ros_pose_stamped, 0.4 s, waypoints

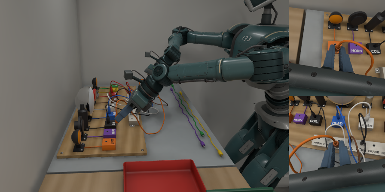R 538 6 129, 65 29 -71, 42 -91 1, 11. L 605 325 128, 70 -7 -71, -9 -100 0, 11. Base. Camera 514 1242 494, 1 -95 -30, -100 -1 0
right_pose: {position: {x: 0.5377, y: 0.0060, z: 0.1286}, orientation: {x: -0.901, y: -0.202, z: -0.376, w: 0.077}}
right_gripper: {position: 0.0113}
left_pose: {position: {x: 0.6055, y: 0.3252, z: 0.1277}, orientation: {x: 0.925, y: -0.041, z: 0.377, w: 0.019}}
left_gripper: {position: 0.0112}
base: {forward: 0.0000, left: 0.0000, turn_left: 0.000}

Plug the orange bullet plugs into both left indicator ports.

right_pose: {position: {x: 0.5717, y: 0.0208, z: 0.0925}, orientation: {x: -0.901, y: -0.202, z: -0.376, w: 0.078}}
right_gripper: {position: 0.0000}
left_pose: {position: {x: 0.6428, y: 0.3215, z: 0.0923}, orientation: {x: 0.924, y: -0.041, z: 0.379, w: 0.019}}
left_gripper: {position: 0.0001}
